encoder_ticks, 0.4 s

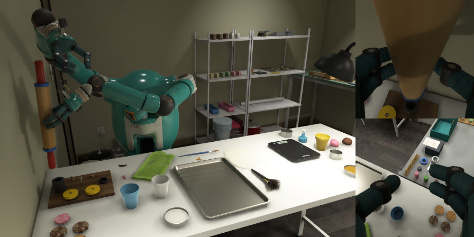R joints 135 55 -96 48 139 -63 67, 660 -128 542, 57 58 -58, 71 -70 0, 33, tips 0 -26 145, 12 24 146, -12 25 147. L joints 98 1 -43 70 -131 60 -67, 506 -326 319, 44 -75 -50, -86 -50 0, 38, tips 0 27 145, 12 -27 146, -12 -28 147. Torso joints 474. Base. Camera 1489 131 652, -94 4 -33, 5 100 -3
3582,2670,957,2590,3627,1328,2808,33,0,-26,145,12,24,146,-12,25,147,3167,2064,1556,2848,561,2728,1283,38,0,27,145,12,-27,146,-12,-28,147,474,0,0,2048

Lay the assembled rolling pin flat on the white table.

3582,2668,957,2589,3626,1328,2809,33,0,-26,145,12,25,146,-12,25,147,3165,2067,1556,2853,561,2729,1285,23,0,2,135,12,-7,140,-12,-6,140,474,0,2,2058
